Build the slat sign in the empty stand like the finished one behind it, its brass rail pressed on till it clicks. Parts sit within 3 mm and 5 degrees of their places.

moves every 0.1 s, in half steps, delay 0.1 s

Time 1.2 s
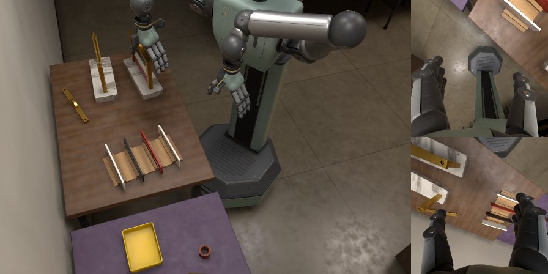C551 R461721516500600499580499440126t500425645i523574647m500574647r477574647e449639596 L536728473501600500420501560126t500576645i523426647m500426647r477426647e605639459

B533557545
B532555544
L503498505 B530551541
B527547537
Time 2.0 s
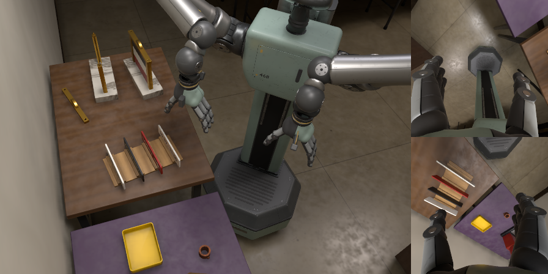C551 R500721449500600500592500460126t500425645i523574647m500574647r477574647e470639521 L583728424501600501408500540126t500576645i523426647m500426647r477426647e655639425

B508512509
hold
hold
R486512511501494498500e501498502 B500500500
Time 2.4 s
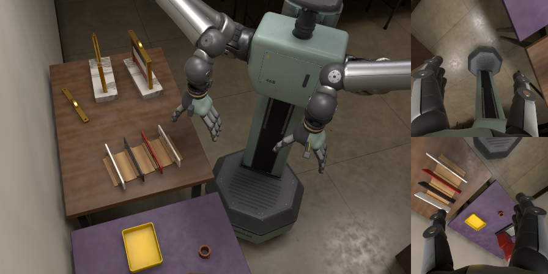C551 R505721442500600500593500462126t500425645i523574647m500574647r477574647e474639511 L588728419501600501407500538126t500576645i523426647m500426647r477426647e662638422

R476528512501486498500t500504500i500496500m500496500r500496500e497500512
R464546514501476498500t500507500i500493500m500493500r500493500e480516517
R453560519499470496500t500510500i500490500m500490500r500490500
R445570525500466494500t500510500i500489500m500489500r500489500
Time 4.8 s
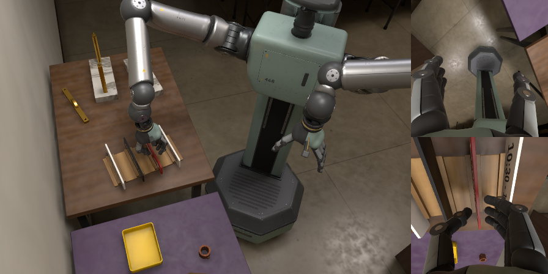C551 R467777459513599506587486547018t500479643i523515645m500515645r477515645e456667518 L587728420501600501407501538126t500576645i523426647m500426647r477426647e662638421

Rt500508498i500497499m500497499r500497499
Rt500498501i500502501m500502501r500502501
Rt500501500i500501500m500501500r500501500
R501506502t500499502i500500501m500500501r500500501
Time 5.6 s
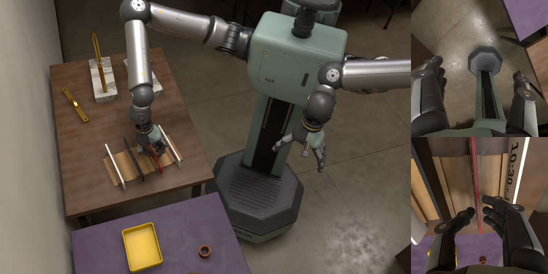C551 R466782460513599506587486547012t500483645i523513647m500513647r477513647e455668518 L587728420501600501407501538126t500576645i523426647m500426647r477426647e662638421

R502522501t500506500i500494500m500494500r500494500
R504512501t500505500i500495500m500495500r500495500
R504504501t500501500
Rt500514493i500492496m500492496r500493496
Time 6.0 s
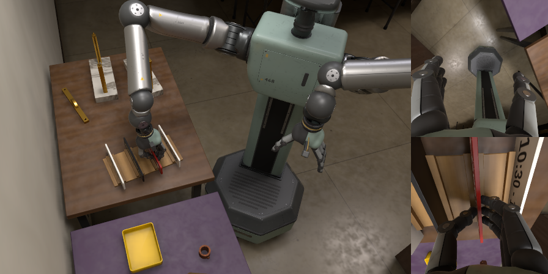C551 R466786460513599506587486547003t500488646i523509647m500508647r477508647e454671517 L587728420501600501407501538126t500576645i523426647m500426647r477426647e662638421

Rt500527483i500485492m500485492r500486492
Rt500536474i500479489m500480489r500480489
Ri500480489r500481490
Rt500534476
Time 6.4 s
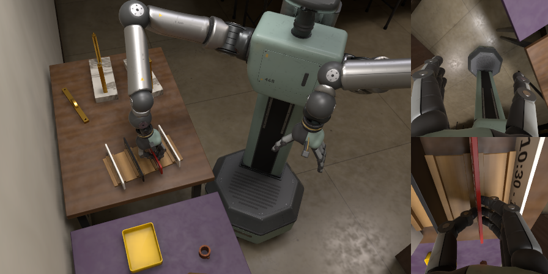C551 R466787460513599506587486547000t500490644i523507646m500507646r477507646e454671516 L587728420501600501407501538126t500576645i523426647m500426647r477426647e662638421

hold
hold
hold
R502486501
R502466501
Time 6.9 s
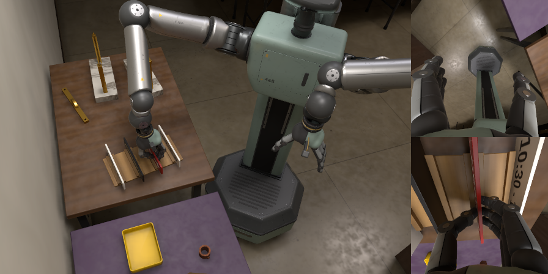C551 R466787460513599506587486547000t500490644i523507646m500507646r477507646e454671516 L587728420501600501407501538126t500576645i523426647m500426647r477426647e662638421

R500452506500508500500
R497448512499522502500
R490452520499534502500
R485458529500538500500
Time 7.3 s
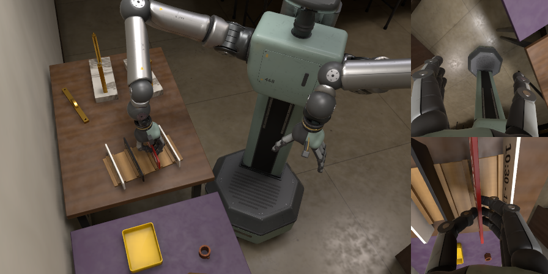C551 R466778461513599504591486540000t500490644i523507646m500507646r477507646e455668522 L587728420501600501407501538126t500576645i523426647m500426647r477426647e662638421

R481462536502538501500
R480464540502538501500
R479468542500538500500e503518559
R479472544500540500500e508506557
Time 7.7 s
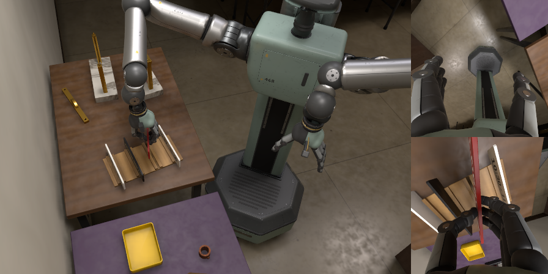C551 R462770468514599500598486513000t500490644i523507646m500507646r477507646e454672536 L587728420501600501407501538126t500576645i523426647m500426647r477426647e662638421

R479474544502538501500e512492550
R477474543502538501500e518480545
R477476543502538501500e524464545
R478474546499538502500e527464542
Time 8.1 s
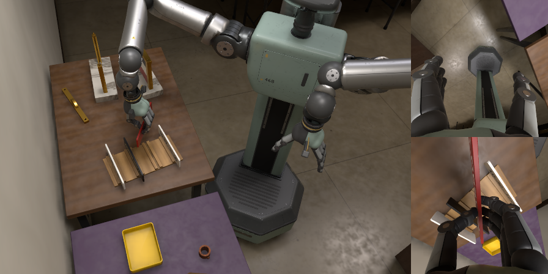C551 R457765476514599496598485484000t500490644i523507646m500507646r477507646e456672549 L587728420501600501407501538126t500576645i523426647m500426647r477426647e662639421

R478474546501538502500e525472541
R478476546502538501500e524480538
R478476546500538500500t500533477i500479489m500480489e528478538
R479476544500538500500e529476536
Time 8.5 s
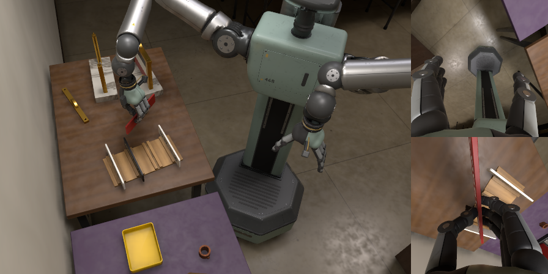C551 R451760486512599493589486456000t500490644i523507646m500507646r477507646e463666559 L587728420501600501407501538126t500576645i523426647m500426647r477426647e662639421

R479476544500538500500e528478533
R481476544502538501500e528480531
R479476542502536501500e527482529
R479476542500538500500
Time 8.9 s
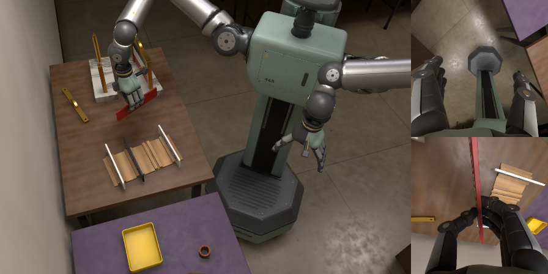C551 R445755496510599489570486430000t500490644i523507646m500507646r477507646e469660567 L587728420501600501407501538126t500576645i523426647m500426647r477426647e662639421

R479474542500538500500
R479476544500538500500
R479476544499538502500
R481474544500538500500
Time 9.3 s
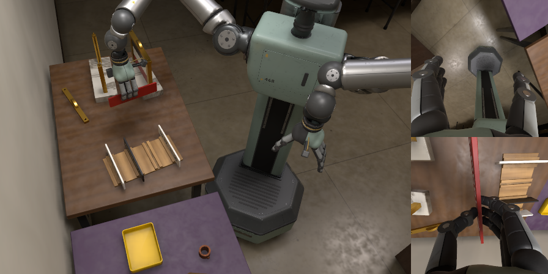C551 R441751504507599487550485415000t500490644i523507646m500507646r477507646e476658574 L587728420501600501407501538126t500576645i523426647m500426647r477426647e662639421

R481474542502538501500
R479476542502538501500
R479476542500538500500
R479476542500538500500
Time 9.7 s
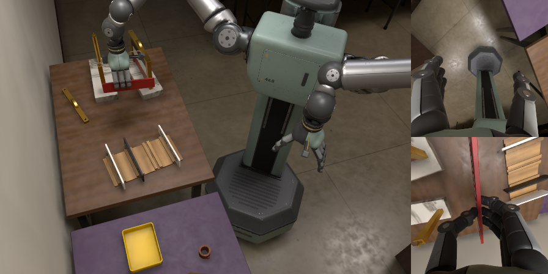C551 R435746514503599486523486404000t500490644i523507646m500507646r477507646e481656579 L587728420501600501407501538126t500576645i523426647m500426647r477426647e662639421

R479476544499538502500
R481476544500538500500
R481476542500538500500
R479476542500538500500
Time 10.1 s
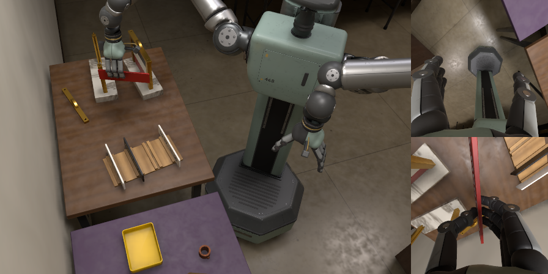C551 R430741523499599486494486401000t500490644i523507646m500507646r477507646e486655583 L587728420501600501407501538126t500576645i523426647m500426647r477426647e662639421

R477478541500538500500
R479482544502538501500
R478484546501536502500
R478486546499538502500
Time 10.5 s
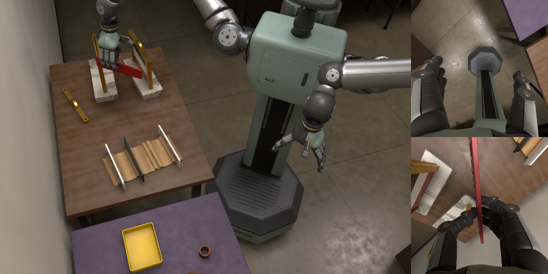C551 R424737532495599487466486407000t500490644i523507646m500507646r477507646e489654584 L587728420501600501407501538126t500576645i523426647m500426647r477426647e662639421

R478488546500538500500
R478492546500538500500
R476494545500538500500
R476496545500538500500
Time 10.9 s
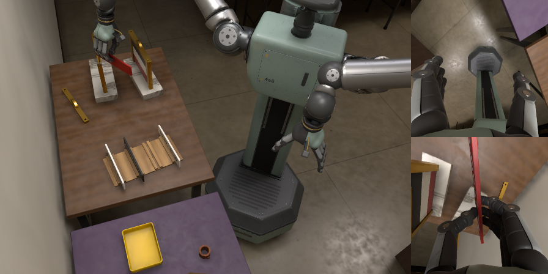C551 R419736542492599489441486421000t500490644i523507646m500507646r477507646e490654586 L587728420501600501407501538126t500576645i523426647m500426647r477426647e662639421

R478498546500538500500
R478500546499538502500e499498498
R478502546501538502500e499486489
R476502545502538501500e495488488
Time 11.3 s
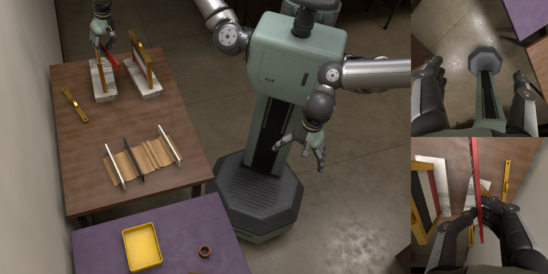C551 R412736553489599492418486444000t500490644i523507646m500507646r477507646e490655586 L587728420501600501407501538126t500576645i523426647m500426647r477426647e662639421

R479502542500536500500e490500493
R481504536500530500500e490508497
R487502530500522500500e492506498
R493500517499514502500
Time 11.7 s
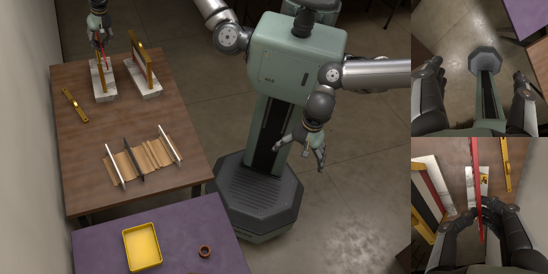C551 R407737562487599496407487466000t500490644i523507646m500507646r477507646e488654584 L587728420501600501407501538126t500576645i523426647m500426647r477426647e662639421

R500498508499508502500
hold
hold
R502498501
hold
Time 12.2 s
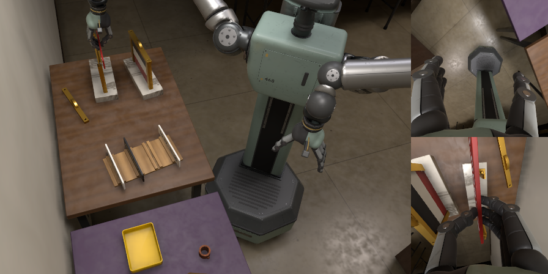C551 R406737563487599496405486471000t500490644i523507646m500507646r477507646e488655585 L587728420501600501407501538126t500576645i523426647m500426647r477426647e662639421

hold
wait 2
Rt500533478i500479488m500479488
hold
R500498506
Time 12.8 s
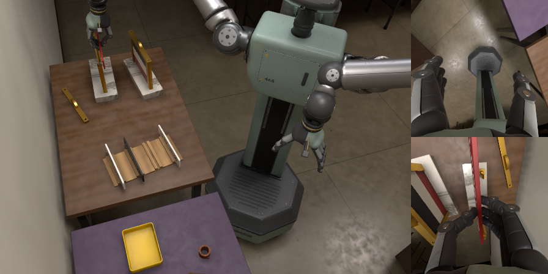C551 R406737563487599496405486471000t500490644i523507646m500507646r477507646e488655585 L587728420501600501407501538126t500576645i523426647m500426647r477426647e662639421

R493498517
R485498529
R478500539
R476500545
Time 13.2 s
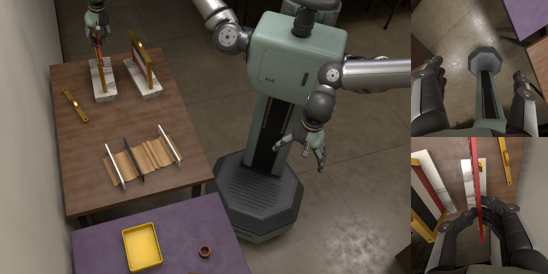C551 R403738568487599496405486471000t500490644i523507646m500507646r477507646e487655584 L587728420501600501407501538126t500576645i523426647m500426647r477426647e662639421

R476500547
R478504539499500502500
R485514529
R494520515
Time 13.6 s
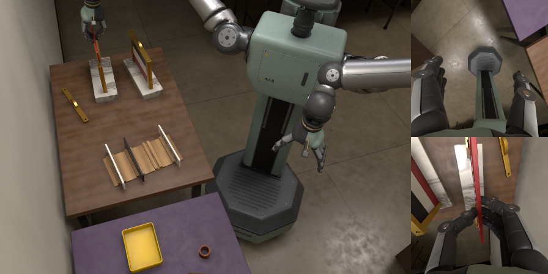C551 R398739577486599496405486471000t500490644i523507646m500507646r477507646e483656582 L587728420501600501407501538126t500576645i523426647m500426647r477426647e662639421

R500520506
R503516503
R504516501
R504518501
